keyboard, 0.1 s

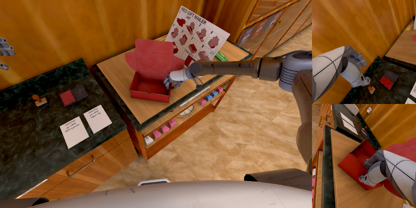R 90 651 553, -16 97 19, -98 -17 8, 8, tips 17 39 134, 26 63 137, 6 62 135, -11 62 131. L -500 313 389, -3 98 21, 18 21 -96, 40, tips 14 -22 134, 25 -79 136, 6 -78 135, -11 -79 132. Base. Head -6 56. Camera 713, 0 83 55, 100 0 0

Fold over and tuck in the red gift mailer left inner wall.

R> z2 thumb 0 -3 0 index 0 2 0 middle 0 2 0 ring 0 2 0
